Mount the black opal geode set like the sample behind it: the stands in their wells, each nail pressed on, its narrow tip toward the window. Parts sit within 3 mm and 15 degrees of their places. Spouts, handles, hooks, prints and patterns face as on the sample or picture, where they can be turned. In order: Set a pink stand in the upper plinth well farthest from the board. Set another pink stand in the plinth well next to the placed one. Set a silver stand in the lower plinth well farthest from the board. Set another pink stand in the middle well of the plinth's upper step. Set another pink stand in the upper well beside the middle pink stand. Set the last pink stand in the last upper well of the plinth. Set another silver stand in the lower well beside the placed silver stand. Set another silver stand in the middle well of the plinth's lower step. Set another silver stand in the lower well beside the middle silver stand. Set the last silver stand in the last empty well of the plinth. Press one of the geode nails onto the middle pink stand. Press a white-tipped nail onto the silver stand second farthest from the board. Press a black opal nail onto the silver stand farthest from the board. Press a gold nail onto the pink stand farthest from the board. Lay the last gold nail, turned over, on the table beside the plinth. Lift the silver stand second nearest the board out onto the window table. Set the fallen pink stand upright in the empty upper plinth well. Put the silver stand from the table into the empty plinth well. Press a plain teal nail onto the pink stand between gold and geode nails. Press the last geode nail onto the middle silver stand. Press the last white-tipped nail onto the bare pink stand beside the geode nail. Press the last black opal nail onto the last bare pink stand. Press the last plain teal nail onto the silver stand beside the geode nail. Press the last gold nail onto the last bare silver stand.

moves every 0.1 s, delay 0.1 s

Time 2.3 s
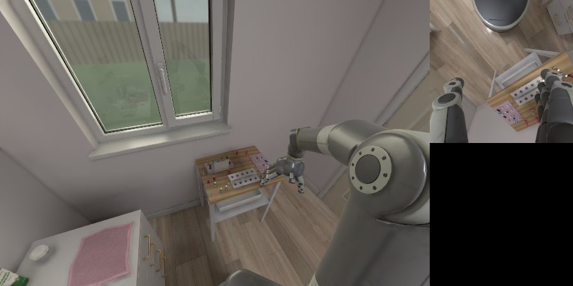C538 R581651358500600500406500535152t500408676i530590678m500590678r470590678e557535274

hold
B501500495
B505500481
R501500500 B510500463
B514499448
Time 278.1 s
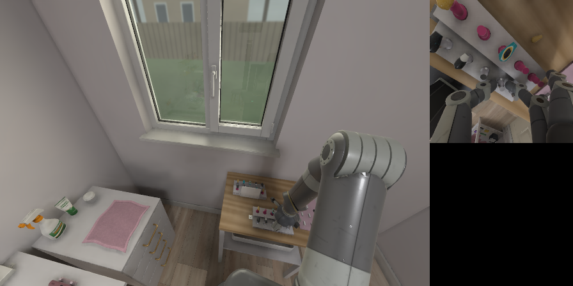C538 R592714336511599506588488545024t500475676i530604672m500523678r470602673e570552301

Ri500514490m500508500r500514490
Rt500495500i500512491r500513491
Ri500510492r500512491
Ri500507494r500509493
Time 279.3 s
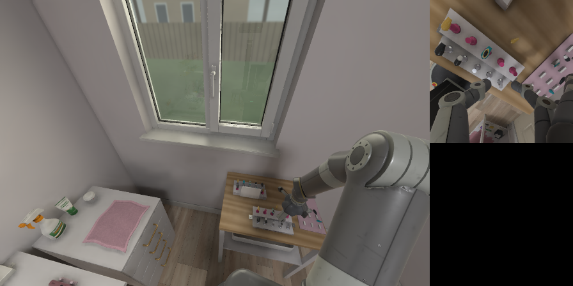C538 R603698345504600502594495534041t500467676i530625657m500531679r470623659e577547291

R526502522498509505500
R516504514499505503500
R507504506500502501500
R502502502
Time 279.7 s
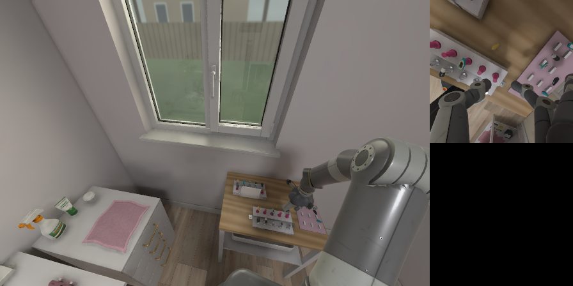C538 R609700350500600500596500528041t500467676i530625657m500531679r470623659e584553294

hold
R500500500500500500500
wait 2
Rt500498501m500503500
Rt500483505m500517504
Rt500461505m500538504
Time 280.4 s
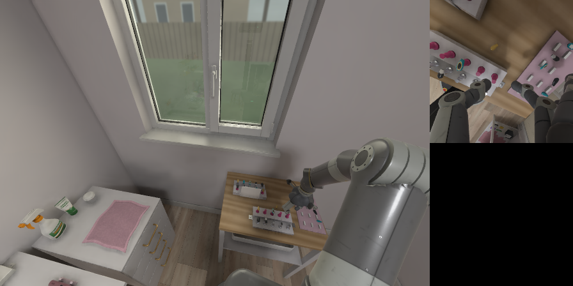C538 R609700350500600500596500528057t500459679i530625657m500540681r470623659e584553295

Rt500447500m500546501
Rt500458497m500544496
Rm500527495
Rt500486495
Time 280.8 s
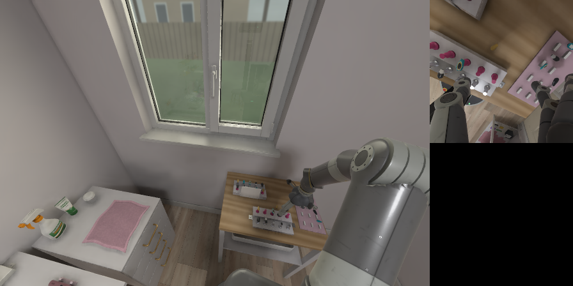C538 R609700350500600500596500528148t500415679i530625657m500587680r470623659e584553295

hold
hold
R502493501500501500500t500505499m500492499r500502498
R506486504500502500500t500511500m500488500
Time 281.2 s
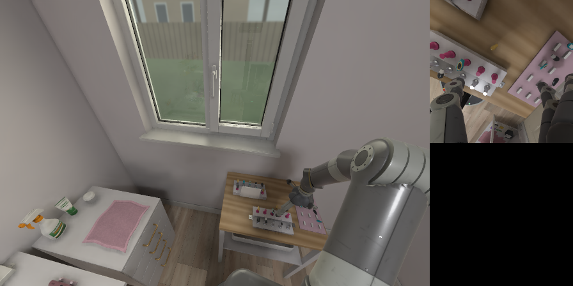C538 R609698351500600500596500527150t500412676i530625657m500585679r470623659e584553294

R516485513500505500500t500511499
R526489523500509500500t500510499m500490499
R535495531500512500500t500507499m500490499
R540498535500514499500t500507500m500490500
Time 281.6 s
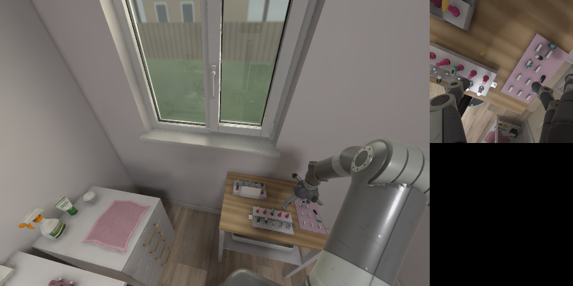C538 R620694360500600500599500515126t500423676i530625657m500573678r470622659e586556297

R542500536500514499500t500506500m500488500
R542501536501514499500t500507500m500488500
R541502535501513499500t500507500m500489500
R539506533501513499500t500508500m500488500
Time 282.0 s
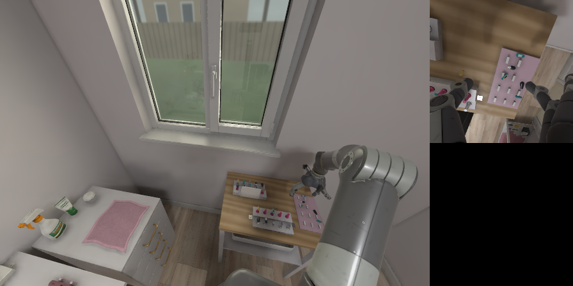C538 R638694375500600499600499494106t500430676i530625657m500559678r470622659e592570307

R531519527501510499500t500508500m500488500e516540518
R523532519500507499500t500509500m500488497e515540514
R513540510501504499500t500509500m500488491
R505540503t500510500m500488486
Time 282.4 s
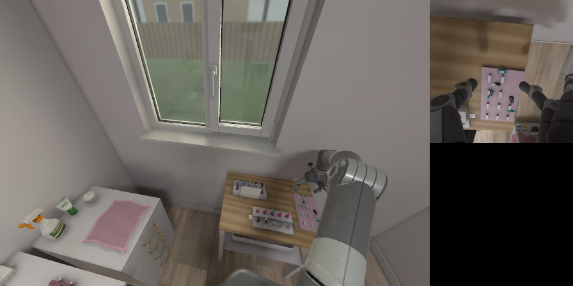C538 R648706384501600499598499482082t500439676i530625657m500544675r470622659e599588314

R501528500501500499500t500509500m500488485
R500514499t500509500m500489490
R500505500t500511494m500490495
Rt500512490m500498499
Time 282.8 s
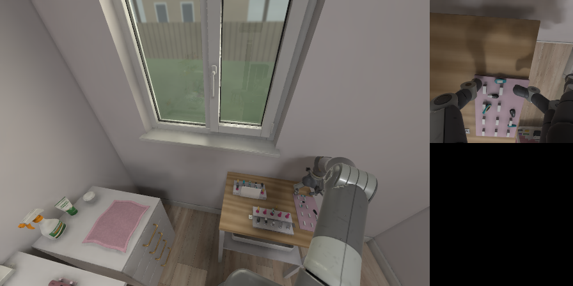C538 R649715384501600500598499482054t500452674i530625657m500529660r470622659e600593316

Rt500512486m500496500
Rt500512486m500498500
Rt500510490
Rt500508495
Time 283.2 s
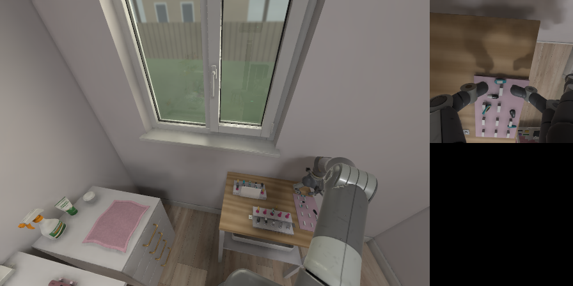C538 R649715384501600500598499482038t500465659i530625657m500527660r470622659e600593316

Rt500505500
Rt500499503i500497503m500490496r500501499
Rt500495502i500501500m500499500r500503498
Rt500503499m500499500
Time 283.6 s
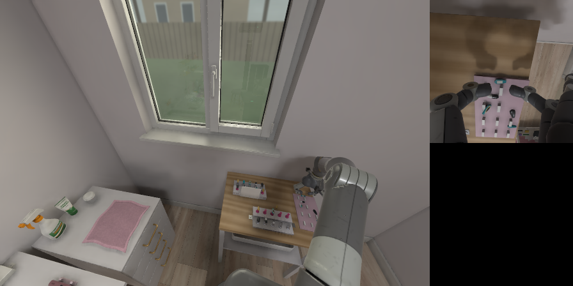C538 R649715384501600500598499482031t500468659i530624658m500522658r470622660e600593316

Rt500504499i500501499m500505502
Rt500504499
hold
hold
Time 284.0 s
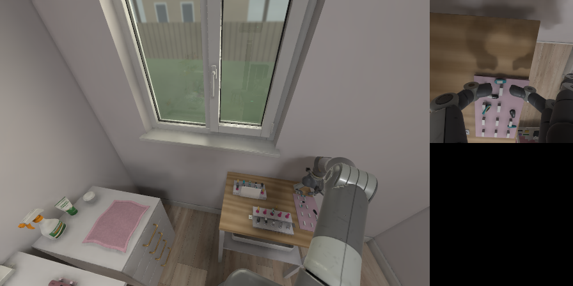C538 R649715384501600500598499482032t500471658i530623659m500526660r470624657e600593316

Ri500502498
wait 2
R500506500
R500511500
R500514500
R500512500
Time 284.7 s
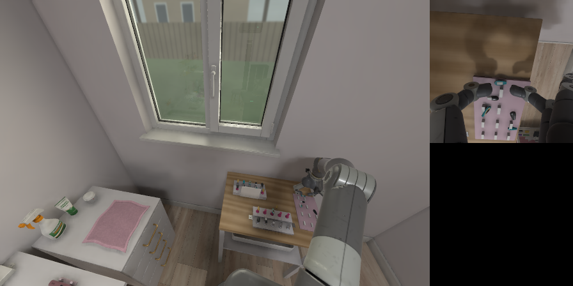C538 R649718384501600500598499482032t500471658i530623659m500526660r470625657e600595316

R500509500
R500505500
R500503500
hold
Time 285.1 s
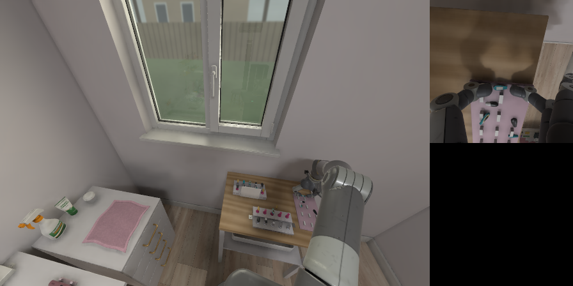C538 R649721384501600500598499482032t500471658i530623659m500526660r470625657e601597317

hold
Rt500505500i500502498m500495500
hold
Rm500495500
Rt500504500m500495500
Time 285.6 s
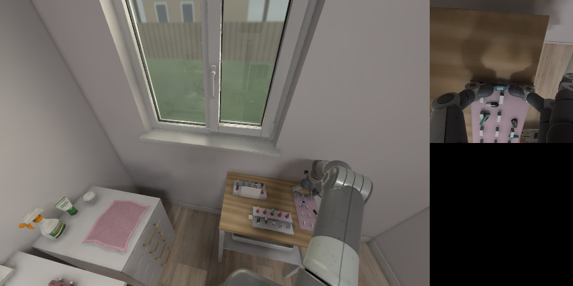C538 R649721384501600500598499482024t500474658i530622659m500522660r470625657e601597317

hold
Rt500503500
Rt500499499m500499499
Rt500500499i500501499m500498499r500497503
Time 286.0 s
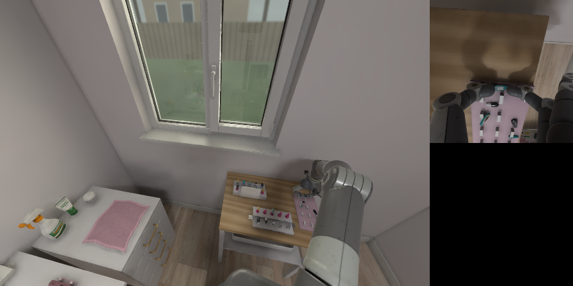C538 R649721384501600500598499482021t500475658i530622660m500520660r470624657e601597317

Ri500499500r500494505
Ri500499501r500493506
hold
Ri500501499r500496503
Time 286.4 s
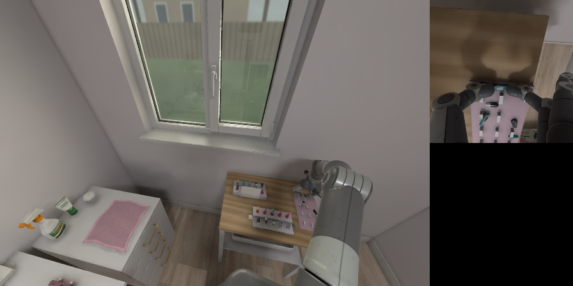C538 R649721384501600500598499482021t500475657i530619662m500519660r470618662e601597317

hold
hold
R501500499500501500500i500499501
R503500499500503500500i500498502
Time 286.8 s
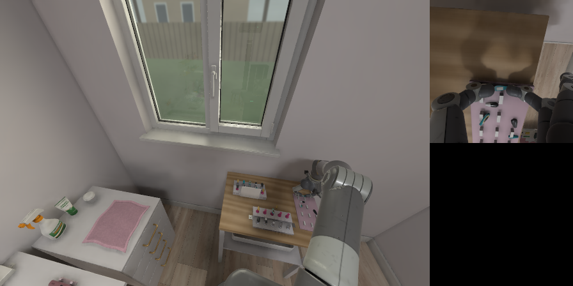C538 R649721384501600500598499481021t500475657i530619662m500519660r470616664e601597317

R505500498500505500500
R506500498500507500500t500501500i500500499m500498500
R507500497500509500500
R508500496500510500500
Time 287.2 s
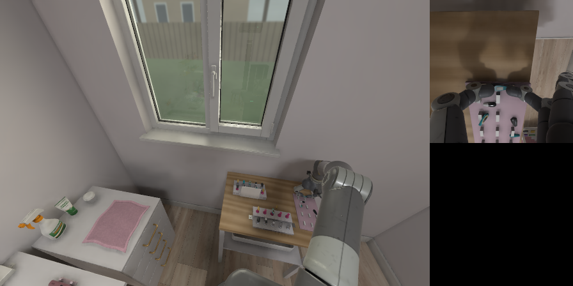C538 R652721383501600499595499469021t500475658i530615665m500519660r470616664e601598317

R510500495500510500500
R510500495500510500500
R508500496500509500500
R506500496500508500500
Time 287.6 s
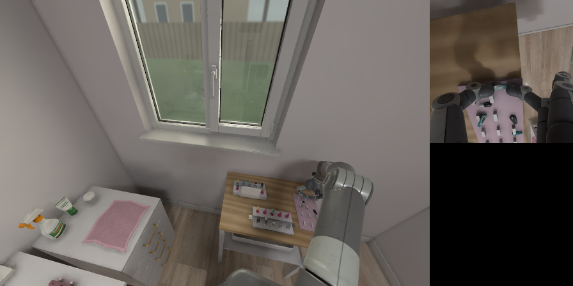C538 R655721381501600499590499456021t500475658i530614666m500519660r470616664e602599316

R505500496500506499500
R503500497500504499500
R501500499
hold
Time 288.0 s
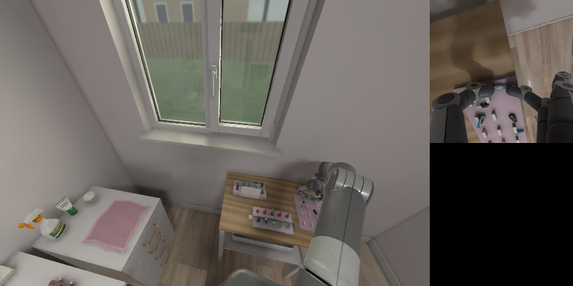C538 R657721380502600499587498451020t500475658i530614666m500519660r470616664e602599316

hold
Ri500505496m500498499
Ri500502499m500499500
Rt500499500i500501500m500501500
Rt500497500m500503500
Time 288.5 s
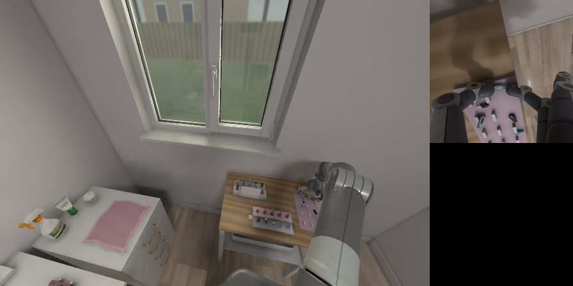C538 R657721380502600499587498451021t500475658i530615665m500519660r470616664e602599316

Rt500496500m500504500
Rt500496500m500504500
Rt500497500
Rt500497500
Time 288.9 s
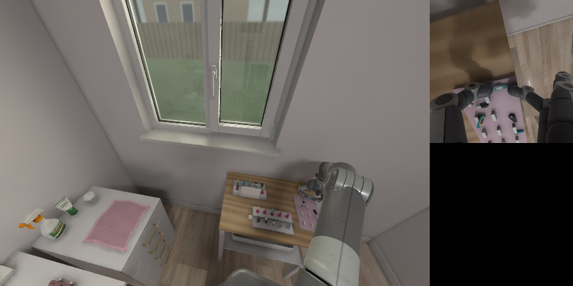C538 R657721380502600499587498451029t500470657i530613667m500523660r470616664e602599316

Rt500499500
Rt500502500i500505496m500502500r500504497
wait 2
R500499500r500501499
hold
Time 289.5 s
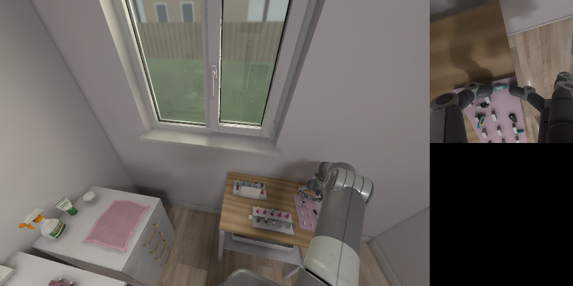C538 R657721380502600499587498451029t500472657i530616665m500525660r470619661e602599316

Ri500505496r500502499
Ri500506495r500504497
Rr500504497
Ri500506494m500499499r500503497
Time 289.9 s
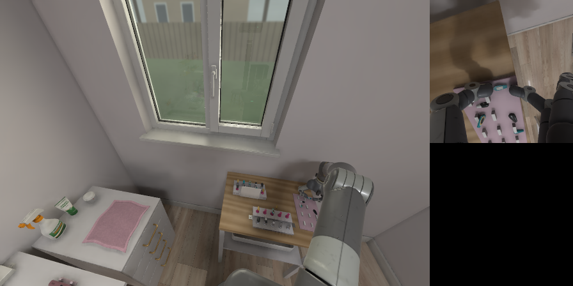C538 R657721380502600499587498451029t500472657i530620661m500525660r470623658e602599316

R500497500t500502500i500504496m500496498r500501499
R500493500t500500501i500505496m500499500r500501499
R500488500500501500500t500503500i500504497m500496499r500501499
R499485500500504501500t500501501i500503497m500501501r500504496
R499484500500514501500t500501500i500504497
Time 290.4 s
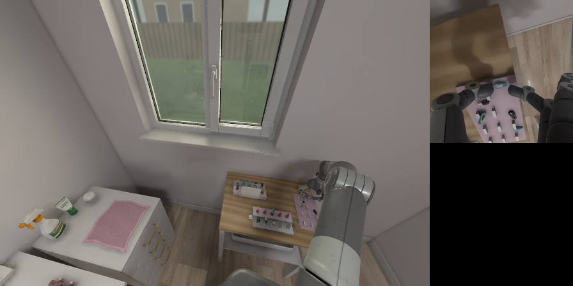C538 R657717380502600499587498450025t500474658i530622659m500522659r470622660e602596316

R499485500500525500500
R499491500499534500500
R499497500499540500500
R499500500500542500500r500505496
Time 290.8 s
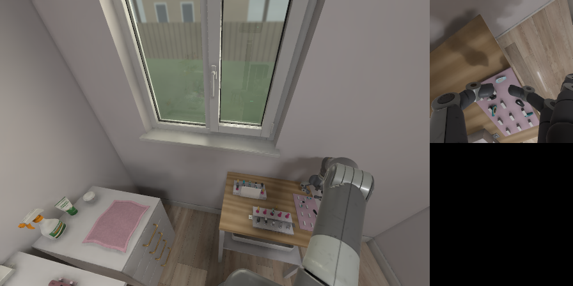C538 R656712380501600498552498415026t500474658i530624658m500523660r470622660e598594318

R499500500500541500500
R499502500500536500500r500503497e495504505
R499504501500530500500
R500505500500519499500
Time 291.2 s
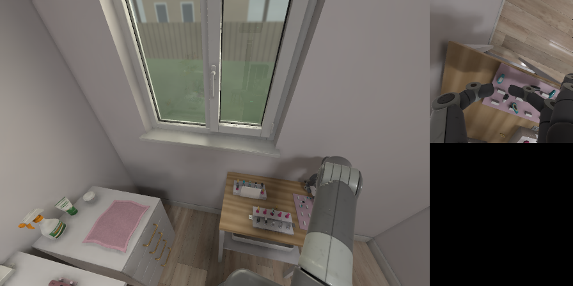C538 R655713380500600498504498400026t500474658i530624658m500523660r470625656e595596320

R500504500500507499500
R499503500500501500500
R500501500
R500500500500500500500
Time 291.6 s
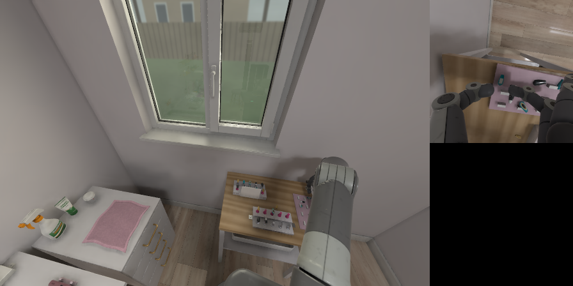C538 R655714380500600498492498400026t500474658i530624658m500523660r470625656e595596321

hold
hold
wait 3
R501507499t500505500m500495500
R502514498
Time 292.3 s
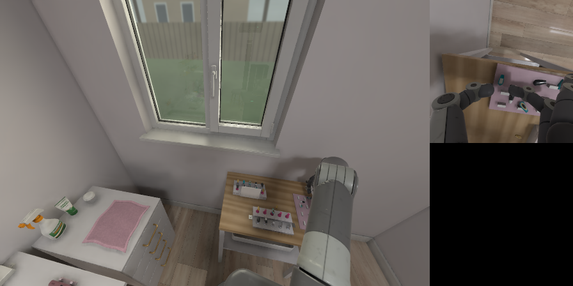C538 R656715380500600498492498400025t500475658i530624658m500523660r470625656e595597321

R502516499m500495500
R501513500t500504500m500495500
R500509500m500495500
R500505499t500503500m500495500
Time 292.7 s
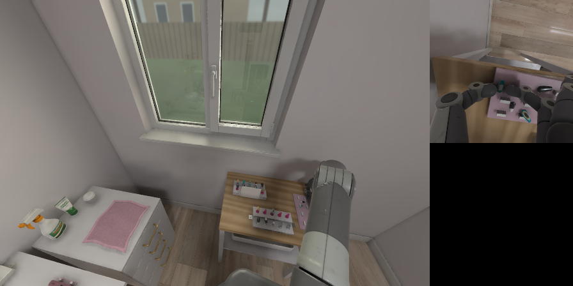C538 R656721380500600498492498400013t500480658i530624658m500516660r470625656e596601321

Rt500503500m500495500
R500502499t500504500m500495500
Rt500504500m500495500
R500502499t500504500m500495500
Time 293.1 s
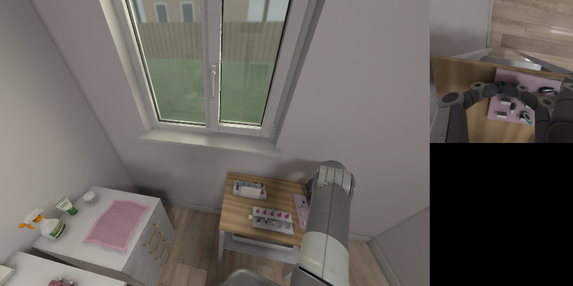C538 R656721380500600499492499400005t500482658i530624658m500511660r470625656e596601321

Rt500500499m500499500
Rt500502499i500499500m500497498r500497503
R500502499t500502498i500495504m500495497r500493506
R500501499i500492506r500493506
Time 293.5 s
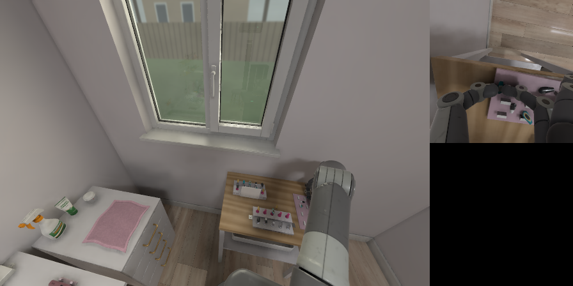C538 R656721380500600499492499400004t500482657i530618663m500510660r470621660e596601321

R500499499t500503499i500494505r500492506
R500495499i500497502r500492506
R500489500i500499500r500492506
R500481500i500499500m500495497r500492505
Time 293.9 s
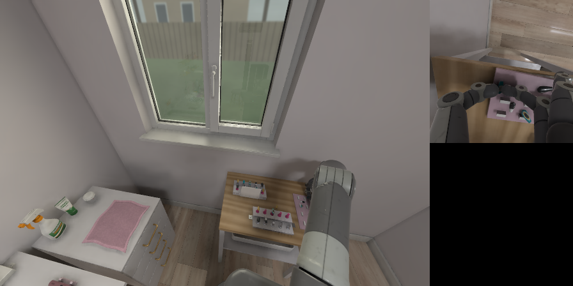C538 R656719380500600499492499400004t500483657i530612668m500510660r470613666e595599321

R499467499500498500500i500496503r500492505
R496455497500495500500i500493504r500492505
R488458493500488500500i500494504m500494497r500492504
R480471488499479500500i500498501r500494503e491463486
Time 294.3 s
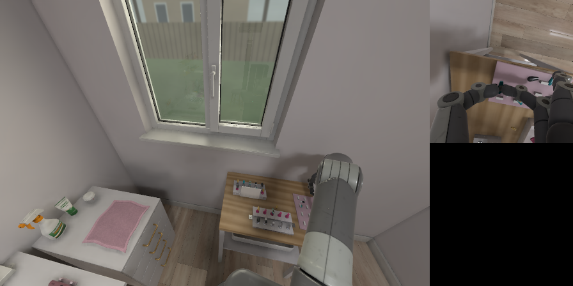C538 R654703378500600499501499400004t500483657i530605671m500510660r470604672e592586318

R475486483499472500500i500498501e492466485
R472495481499468501500e492470485
R469499480499466501500
R468500481500465500500i500498501m500494496
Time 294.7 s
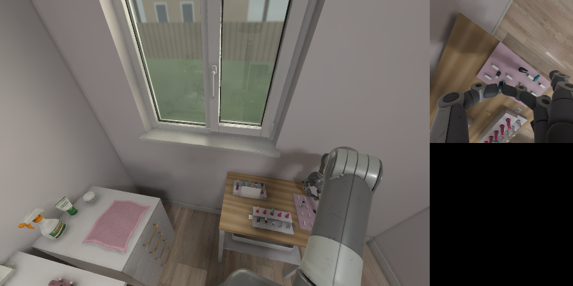C538 R640699369501600499553498415004t500483657i530604672m500510661r470601673e588572311

R469500480500466500500
R470500480499466501500
R470500480499466501500i500498501
R469500481499466500500
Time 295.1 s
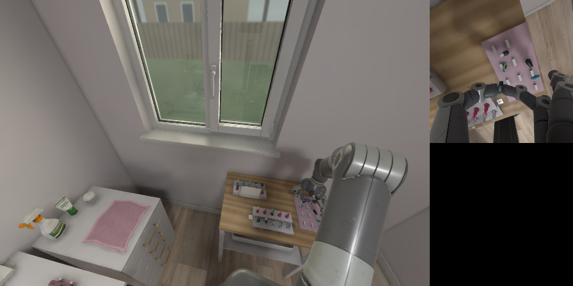C538 R626699361502600500589498454004t500483657i530602673m500510661r470601673e585562304

R469499480500466500500
R469500480500466501500
R470500480499467501500
R470501481499467500500e499488485
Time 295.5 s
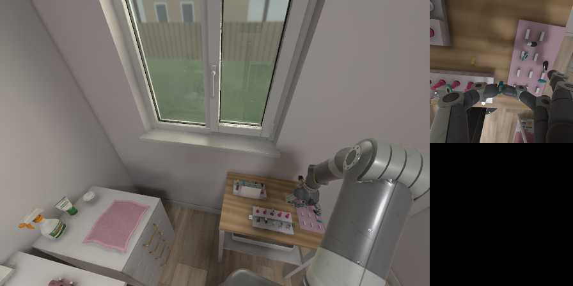C538 R614699353502600500600498498004t500483657i530601673m500510661r470601673e583554297

R474504483499471500500
R479508486500477501500
R488509492500486501500
R496508497
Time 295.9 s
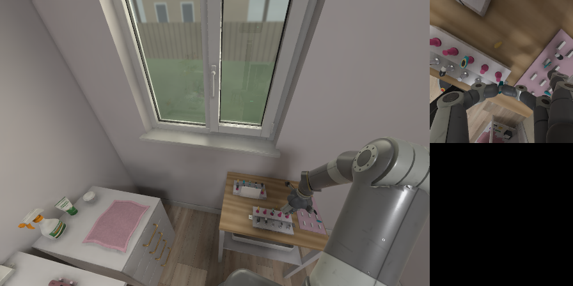C538 R606702347502600501594498533004t500483657i530601673m500510661r470601673e583552293

R499505500
hold
R500500500500500500500
hold
hold
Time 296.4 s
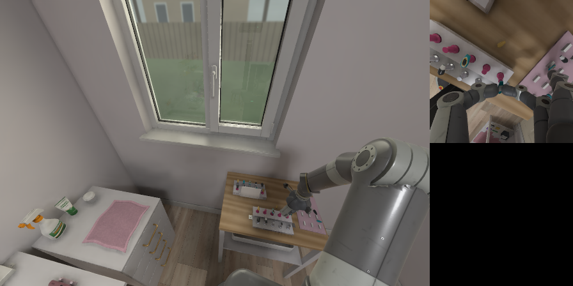C538 R605703347502600501594498533004t500483657i530601673m500510661r470601673e584553294

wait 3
R501504502
R501509504
R500510503
R500508500
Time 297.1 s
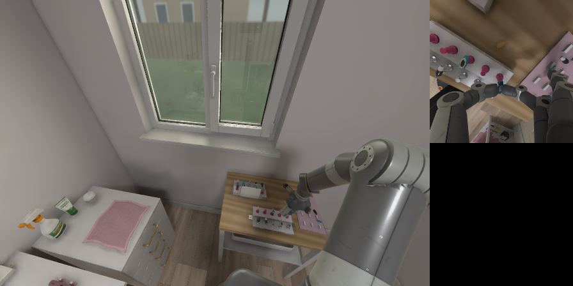C538 R605706348502600501594498533004t500483657i530601673m500510661r470601673e584555296

R500504499
R500502500
hold
hold
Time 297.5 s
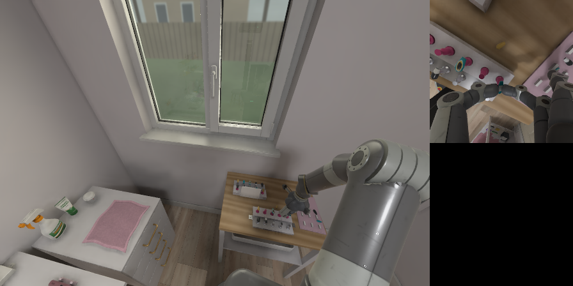C538 R605707348502600501594498533004t500483657i530601673m500510661r470601673e585556297

hold
Rt500501500m500497498
Rt500501500m500499500
Rt500498500m500502500
Rt500497500m500503500
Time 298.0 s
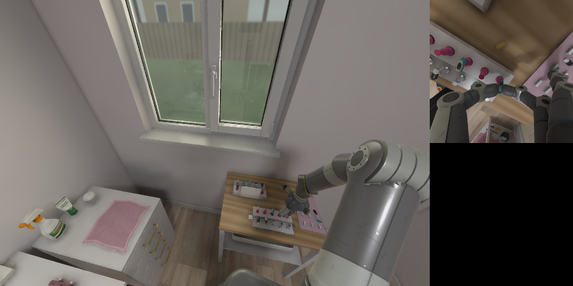C538 R605707348502600501594498533004t500483658i530601673m500510661r470601673e585556297

Rt500495500m500505500
Ri500510494m500508500r500510494
Rt500498500i500516490r500517490
Ri500516489m500504499r500519488
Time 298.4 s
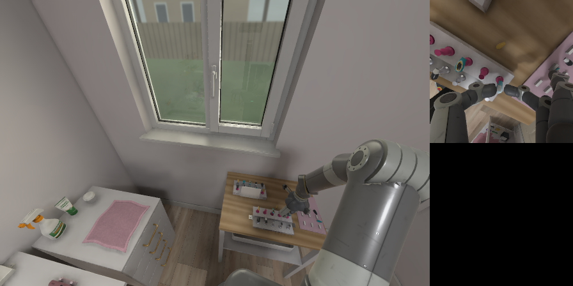C538 R605707348502600501594498533016t500478658i530609669m500517661r470609669e585556297

Ri500514490r500514490
Ri500509492r500507494
Ri500506495r500504496
Ri500503497r500503497
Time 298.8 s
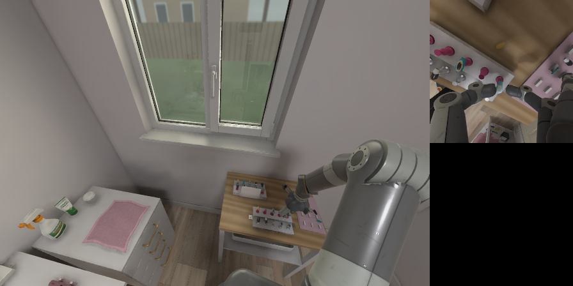C538 R605707348502600501594498533017t500478657i530622659m500519660r470621660e585556297

Ri500502498r500505496
Rr500503497
R500500500501500501500r500504496
R500500499504500502500
